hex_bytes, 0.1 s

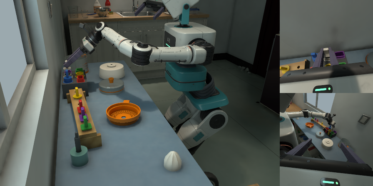R 35 208 1619, -51 42 -75, -85 -11 52, 128. L -379 393 1186, -74 64 -21, -27 0 96, 21. Base. Camera 546, 0 43 90, 100 0 0

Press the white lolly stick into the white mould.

8008008008008008000007C87FE82F800800800FF4800800800
